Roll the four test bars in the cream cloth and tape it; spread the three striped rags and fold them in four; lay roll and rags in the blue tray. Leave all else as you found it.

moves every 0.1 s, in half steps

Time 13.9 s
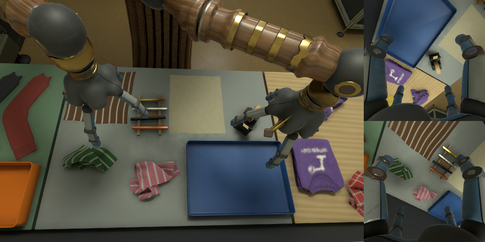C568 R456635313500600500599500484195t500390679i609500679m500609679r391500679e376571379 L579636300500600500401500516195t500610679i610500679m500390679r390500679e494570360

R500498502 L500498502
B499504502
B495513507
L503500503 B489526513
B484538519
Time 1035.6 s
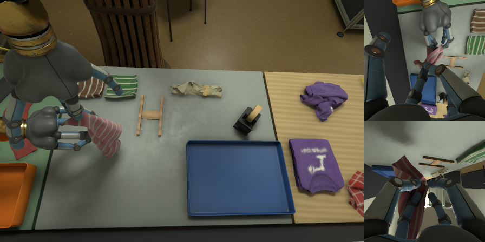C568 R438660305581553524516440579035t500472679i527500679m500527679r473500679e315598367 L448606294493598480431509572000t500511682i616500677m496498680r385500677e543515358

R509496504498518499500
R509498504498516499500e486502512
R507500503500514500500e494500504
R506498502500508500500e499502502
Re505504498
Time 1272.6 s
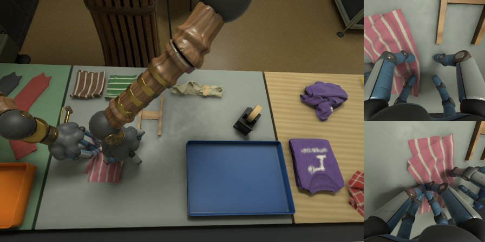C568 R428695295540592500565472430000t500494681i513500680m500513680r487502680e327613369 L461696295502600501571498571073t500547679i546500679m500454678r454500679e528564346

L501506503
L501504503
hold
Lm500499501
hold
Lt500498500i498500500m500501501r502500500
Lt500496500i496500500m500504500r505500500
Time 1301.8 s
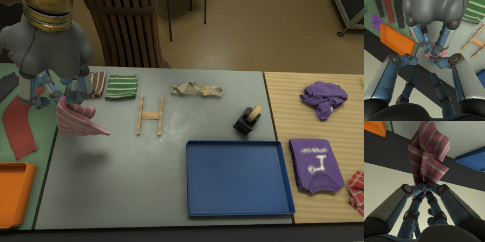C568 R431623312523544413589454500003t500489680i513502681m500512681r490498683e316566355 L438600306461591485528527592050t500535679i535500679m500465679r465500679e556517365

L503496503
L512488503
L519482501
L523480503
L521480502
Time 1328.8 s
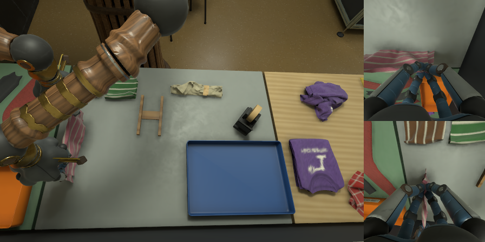C568 R413669325488599494571505430002t500490680i513502682m501512680r490498683e324573352 L414669273487599499570509429001t500508679i511500681m497488682r487496681e498571342

R526512500501500509500 L526512500500500511500
R526512500501500509500e547504481 L526512500500500511500
R526512500499500508500e550498480 L526510500501500509500
R526510500498500510500e549500481 L526510500501500509500
R526510500499500508500 L528512501501500509500
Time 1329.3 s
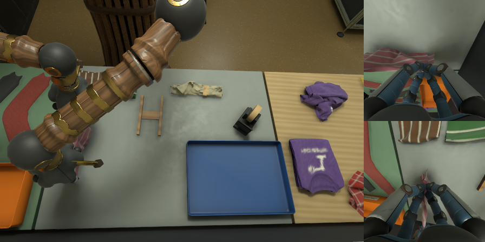C568 R419673325479598494570511430002t500490680i513502682m501512680r490498683e336573347 L420673272478598500569515429001t500508679i511500681m497488682r487496681e507575343

R528512501501500509500 L528512501499500508500
R526512500501500509500 L528512501499500508500
R528510501499500508500 L528512501501500509500
R528512501499500508500 L528512501501500509500
R528512501499500508500 L529512499499500508500
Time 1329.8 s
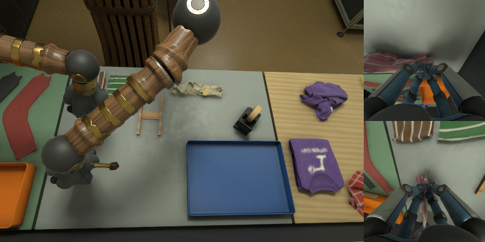C568 R426676324472596494569516430002t500490680i513502682m501512680r490498683e349576344 L426676272471596500568520429001t500508679i511500681m497488682r487496681e517581346

R528512501499500508500 L528512501499500508500e521520511
R528512501499500508500 L528512501499500508500e517516507
R528512501499498508500 L525512502501500509500
R526514500500498506500 L525514502501500507500
R523516501500500506500 L525516502500500506500
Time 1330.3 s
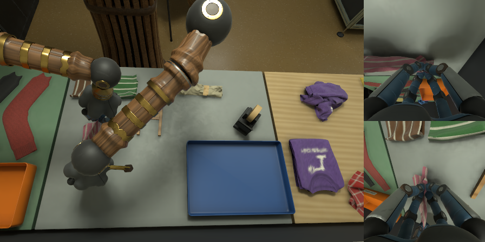C568 R434680324464593494568522430002t500490680i513502682m501512680r490498683e362579342 L434680271463593500566526429001t500508679i511500681m497488682r487496681e524585349

R523516501 L523516501500498506500
R523518501498500504500e546510500 L523516501500498506500
R522518500498500506500 L522518500500500506500
R521516502500500506500 L522516500
R521516502500500506500 L521516502500500504500
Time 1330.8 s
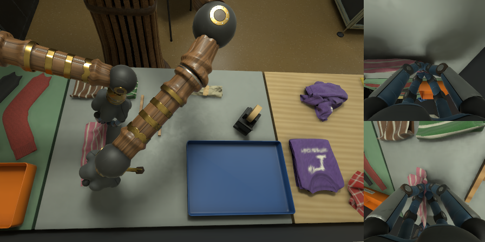C568 R440685323460591494567525430002t500490680i513502682m501512680r490498683e373582343 L440685271459591500565529430001t500508679i511500681m497488682r487496681e528590353

R519514501 L518516503500500506500
R516514502499500502500 L516514502
R516512502 L516512502
R516512504 L514512504
R514512502 L516512502e494504500
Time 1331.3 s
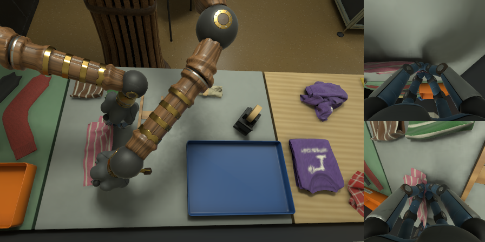C568 R445689323457590494565527429002t500490680i513502682m501512680r490498683e381585344 L445689271456590500564531429001t500508679i511500681m497488682r487496681e531594355

R514512502 L514512502
R513510501 L514510502
R512508503 L512510503
R510508502 L510506502
R507506503 L507504503
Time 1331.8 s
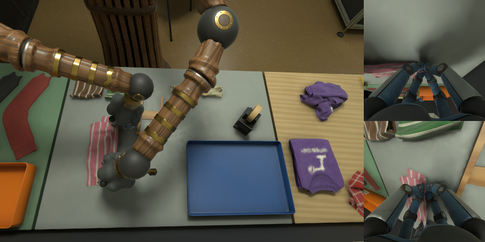C568 R449692323457590494566527429002t500490680i513502682m501512680r490498683e385587345 L450693271456590500564531429001t500508679i511500681m497488682r487496681e532595356

R503504503 L506502502
L501502503
R499498502
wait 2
R497498501
hold
R496498500 L497496501
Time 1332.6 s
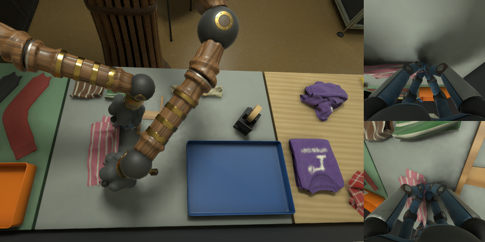C568 R450693323457590494566527429002t500490680i513502682m501512680r490498683e386587345 L450694271456590500564531429001t500508679i511500681m497488682r487496681e532596356

L495496502
R495498502
hold
L499498502
hold
hold
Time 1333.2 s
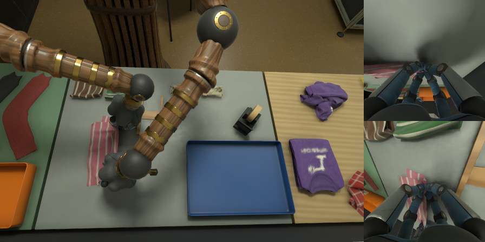C568 R450693323457590494566527429002t500490680i513502682m501512680r490498683e386587345 L450694271456590500564531429001t500508679i511500681m497488682r487496681e532596356

L498498504501500498500m503539471
R499498502501500498500t500519486i468498476m499471478r531502479e503496499 Lt500483487i470500478m503529480r530504478
R499498502502500496500t500498497i493498491m499495492r507502490 L499496502499500497500t500504497i499500495m503505492r507504491
R502498501502500496500t500488497i514498497m499517499r484502497 L501494503500500496500t500521501i517500499m503485496r485504498
R501498503502500496500t500479500i520498498m499520499r478502497 L503494503500500496500t500519501i523499501m503478500r481503499
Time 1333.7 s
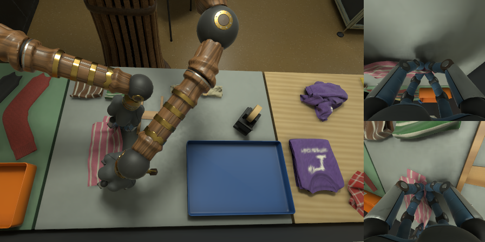C568 R450693323459591495566526430008t500486677i515502678m500514677r487498679e385587345 L450694271458591500564530430009t500515677i514501678m499487678r485499677e531595356

R501496503502500496500t500478501i521498500m500522501r476502498 L504494502500500496500t500519501i521499500m501477500r480501502
R501496503500500496500t500489501i511499501m500510501r487501500 L504496502500500496500t500508500i510500500m500489501r490500502
R504496502500502496500t500498501i503500501m500503501r496500501 L501494503500500496500t500503500i502500499m500498499r497500501
R504496502502502494500i499500501m500499501 L501494503500500496500m500501500
R506494502503500493500t500501500 L506494502500500494500t500499500r501500500
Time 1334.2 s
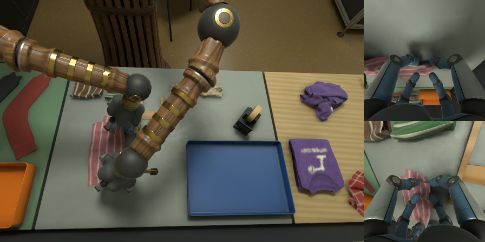C568 R451692323463593497567524430045t500468679i533500679m500533679r467500679e383587345 L452693271462592500566527430045t500533679i532500679m500468679r467500679e532593355

R506492502503500493500r501500500 L507494503499500493500
R506492500503502493500 L507492503499500493500
R508492501503502493500 L507490503500500494500
R508492501502500494500 L508490501500500494500
R506494502500500496500 L506494502500500494500
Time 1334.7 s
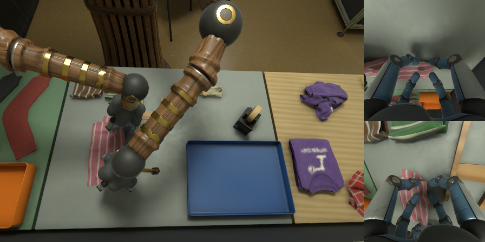C568 R454691323468595499568522430044t500468679i532500679m500532679r468500679e381587344 L455691271467595499567523430044t500532679i532500679m500468679r468500679e532590354

R504494502500500496500 L503494503500500496500
L501496503
R499498502 Le488496493
hold
hold
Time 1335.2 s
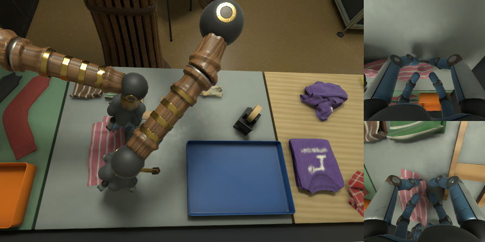C568 R455690323470595499568521430044t500468679i532500679m500532679r468500679e380587344 L455691271469595499568522429044t500532679i532500679m500468679r468500679e532589353

R495488502500500496500t500497500i503500500m500503500r497500500 L500488504502494496500t500503500i503500500m500497500r497500500
R490478502501500492500t500492500i508500500m500508500r492500500 L503478508503488493500t500509500i508500500m500492500r491500500
R483470499500500489500t500487500i514500500m500513500r486500500e459486494 L505470509504484491500t500514500i513500500m500486500r486500500
R481466499501500487500t500489500i512500500m500512500e452484495 L507466509505482489500i512500500r488500500
R479464498502500486500t500493500e447486497 L510464508505480489500
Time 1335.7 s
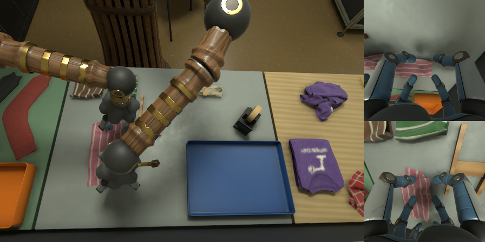C568 R452684323478598499570515430070t500455679i545500679m500545679r455500679e371584343 L457685272476597499578518440071t500546679i545500679m500455679r455500679e534583352

R479466498500500485500 L509466510506480490500
R479472498501500487500 L511472511506484492500
R479478498500500489500 L509480510504486491500
R479486498499500491500 L508486512505476493500
R479492498500502494500 L505492513507468499500
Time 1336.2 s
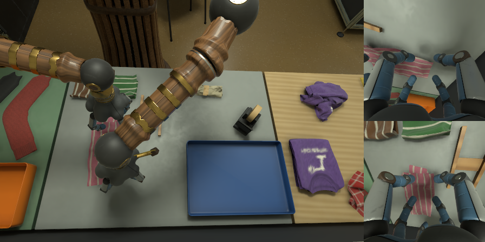C568 R447678322489599499571507430074t500453679i547500679m500547679r454500679e357582344 L460679275483599499590515458073t500546679i547500679m500454679r453500679e536577351

R478496495501502492500 L508494512506464500500e503496499
R477496493501500492500 L508496512506464500500
R475496492501500492500 L508494512505466498500
R473496491500500494500 L507494514505466498500
R472496490499500493500 L507494514504468500500
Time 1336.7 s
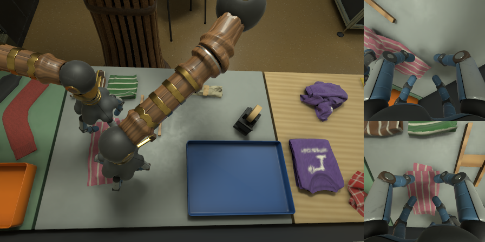C568 R441677319496600500571503430074t500453679i547500679m500547679r454500679e347583346 L463679277484599499598516491073t500546679i547500679m500454679r453500679e540575353

R472494490499500493500e464496509 L509494515506468500500
R472496488500500494500 L508494516506470500500
R471496486500500494500 L508496516504470500500e503496499
R470496488500500494500 L506496516504472500500
R469496487500500494500 L506496516504474500500
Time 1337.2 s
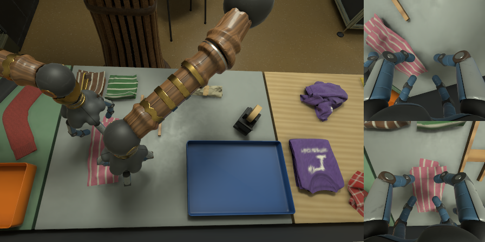C568 R433677315502600500571498430074t500453679i547500679m500547679r454500679e337582349 L465678281484599499597516520073t500546679i547500679m500454679r453500679e544574354

R469498485500500494500 L508496516504474500500
R469496485500500494500 L508496516504474500500
R471496486500500496500 L508496516504476500500
R469496485500500496500 L508496518504478500500
R469498485500500496500e476498510 L508496516504478500500e502496501
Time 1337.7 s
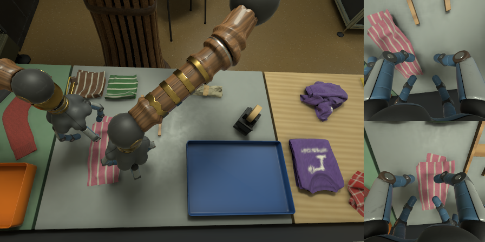C568 R425676311507600500571495430074t500453679i547500679m500547679r454500679e328583353 L468677285485599499589514542073t500546679i547500679m500454679r453500679e548574356

R469498485500500496500 L506496516504478500500
R471496486500500496500 L506496516503480499500
R474496485500500496500 L506498516503482499500
R474498485500500496500 L506496516503484499500
R473498487 L507496514503484499500
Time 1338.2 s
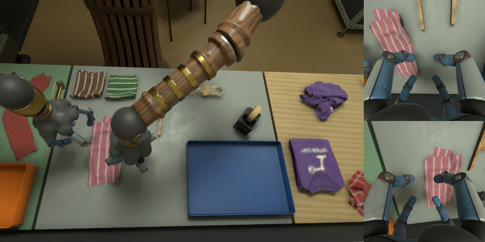C568 R419676307511599500571492430074t500453679i547500679m500547679r454500679e322583356 L469677289486599499581512557073t500546679i547500679m500454679r453500679e551573358

R475498487499500497500 L507498514503486499500
R475498487499500497500 L505498515502488501500
R477498488499500497500 L504498512502488501500
R479498489499500497500e492498503 L504498512503490499500
R480498490e495496502 L504498512503492499500e499498497
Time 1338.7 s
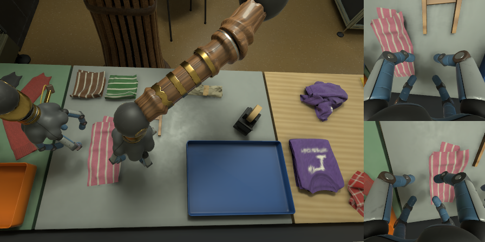C568 R412676302514599499571490430074t500453679i547500679m500547679r454500679e317583359 L471677292486599499573511567073t500546679i547500679m500454679r453500679e553573359

R480498490501500498500e497500503 L504496510502492501500e501496498
R484498491501500498500 L504496510502494501500
R486498492 L504498510500496500500
R490498494 L503500508500496500500
R491498496 L501500507
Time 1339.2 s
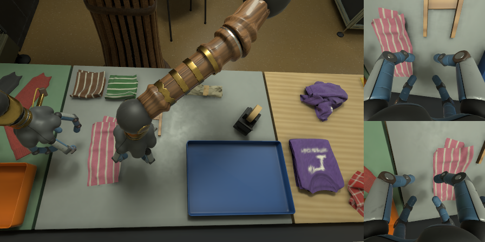C568 R408676300515599500571490430074t500453679i547500679m500547679r454500679e315583360 L472676294486599499570510571073t500546679i547500679m500454679r453500679e555572360

R494498498
hold
R499498502
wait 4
R501498503
R503498503
hold
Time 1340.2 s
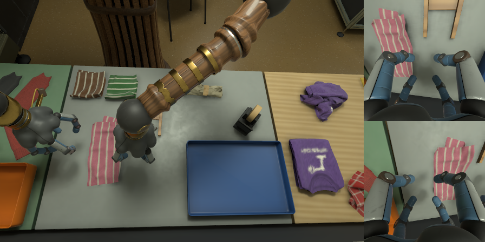C568 R408676299514599500570490430074t500453679i547500679m500547679r454500679e315583360 L472677294486599500570510571073t500546679i547500679m500454679r453500679e555572361

hold
hold
R500502500t500497500i503500500m500503500r497500500 L492504503501500498500
R499506497 L485510505
R500508494r497500500 L479516504500500496500
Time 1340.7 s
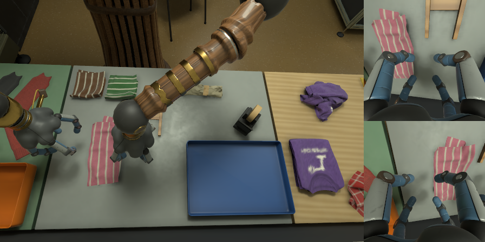C568 R408677299514599500570490430079t500451679i549500679m500549679r451500679e316584360 L470678294487599500570509571073t500546679i547500679m500454679r453500679e554573360

R502510494 L479520504500500494500
R504512495 L474524504499500491500
R504514495502500501500 L474526504499500491500
R504516495 L476526505499500491500
R506516496 L479526504500500489500
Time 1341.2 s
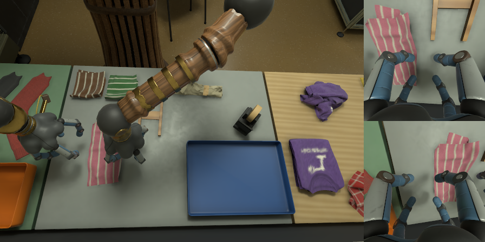C568 R409680297514599501571491430080t500450679i549500679m500550679r450500679e319586359 L464685295494600500570504571073t500546679i547500679m500454679r453500679e545575355

R506516496499500502500 L481524505501500487500e449506477
R505516498501500503500 L483522504501500487500e452504480
R506520500 L490522502e466510488
R510522502499500502500 L492522503
R512522503e522506490 L495520502
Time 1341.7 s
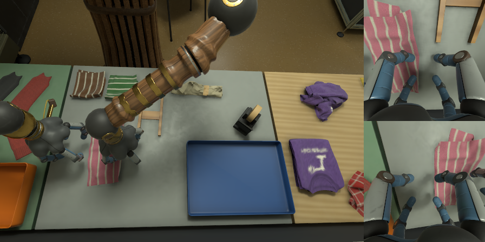C568 R411686296513599502571492430080t500450679i549500679m500550679r450500679e323588358 L461692295502600501570498571073t500546679i547500679m500454679r453500679e536577351

R510516502498500504500e522504490 L497516501
R506506502499500502500e516506494 L499514502
L501510503
R499498502 L501508503
L499508502
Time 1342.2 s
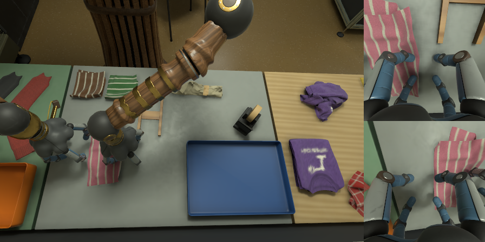C568 R412688296512599502571493430080t500450679i549500679m500550679r450500679e325589357 L460696295502600501571498571073t500546679i547500679m500454679r453500679e535580351

L499506502
L501504503
hold
L501500503
Lm500499501
hold
Lt500497500i497500500m500501501r503500500
Lt500495500i495500500m500504500r505500500
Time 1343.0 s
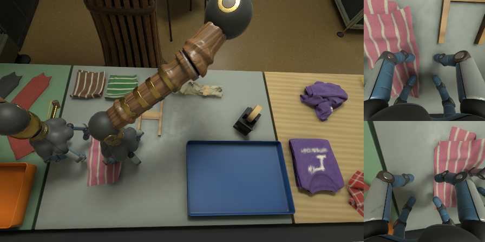C568 R412688296512599502571493430080t500450679i549500679m500550679r450500679e325589357 L460697295501600501571499571072t500546679i546500679m500454679r454500679e534581352

Lt500495500m500505500r505500500
Lt500495500i495500500m500505500r505500500
Lt500495500i495500500m500504500r505500500
Lt500495500i495500500m500504500r505500500
Lt500495500i495500500m500504500r505500500
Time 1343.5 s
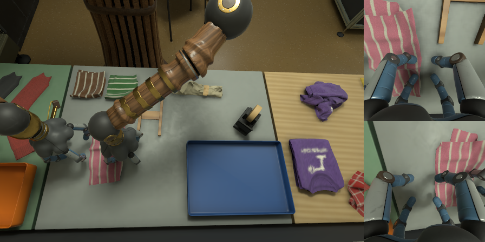C568 R412688296512599502571493430080t500450679i549500679m500550679r450500679e325589357 L460697295501600501571498571057t500537679i539500679m500461678r462500679e534581352

Lt500495500i495500500m500504501r505500500
Lt500495500i495500500m500504501r505500500
Lt500495500i495500500m500504501r505500500
Lt500495500i495500500m500505500r505500500
Lt500495500i495500500m500505500r505500500
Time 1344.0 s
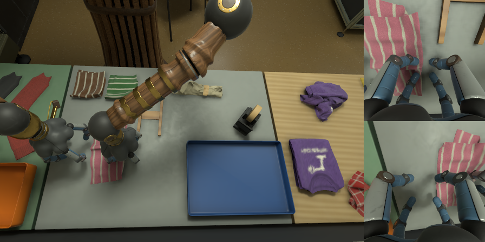C568 R412688296512599502571493430080t500450679i549500679m500550679r450500679e325589357 L460697295501600501571498571042t500529679i532500679m500468679r469500679e534581352

Lt500495500i495500500m500505500r505500500
Lt500495500i495500500m500504500r505500500
Lt500495500i495500500m500504500r506500500
Lt500495500i495500500m500504501r506500500
Lt500495500i495500500m500504501r506500500
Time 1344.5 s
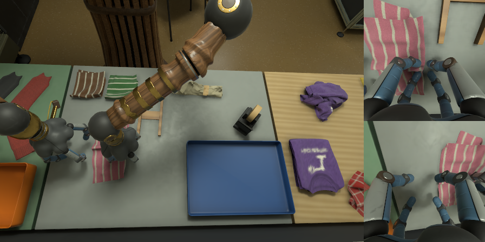C568 R412688296512599502571493430080t500450679i549500679m500550679r450500679e325589357 L460697295501600501571498571027t500521679i525500679m500475679r477500679e534581352

Lt500495500i495500500m500504501r506500500
Lt500495500i494500500m500505500r506500500
Lt500495500i494500500m500505500r506500500
Lt500494500i494500500m500505500r506500500
Lt500494500i494500500m500505500r507500499
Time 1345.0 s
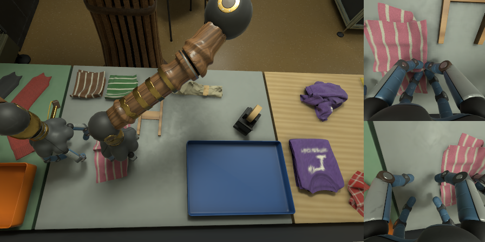C568 R412688296512599502571493430080t500450679i549500679m500550679r450500679e325589357 L460697295501600501571498571012t500514679i517501680m500482679r485500680e534581352

Lt500494499i493499499m500506500r507500499
L501502503t500493499i492499499m500506500r507500499
Lt500493499i498499498m501505499r508500500
Lt500497498i495500497r508500500
Lt500487492i481500490m500519490r518500489
